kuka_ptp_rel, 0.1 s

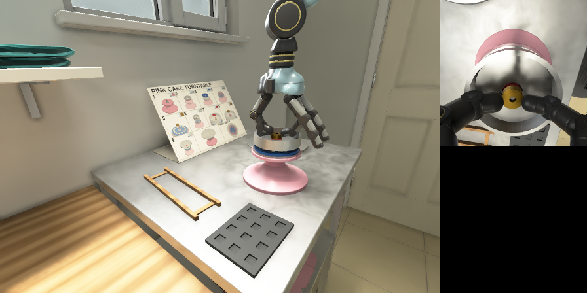R joints 35 45 44 118 -51 39 -148, 634 0 139, 0 0 -100, -98 -21 0, 22, tips 0 -25 158, 30 114 165, 0 20 159, -30 114 165. Torso joints 634. Base. Camera 311 463 315, 73 -58 -35, -63 -77 -4

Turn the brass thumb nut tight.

PTP_REL {A1 -1.71, A2 -0.96, A3 -2.26, A4 0.00, A5 2.32, A6 -1.17, A7 8.67}
GRIP(6.9)
SET_ring({ring_x 0.0, ring_y -1.0, ring_z 0.5})
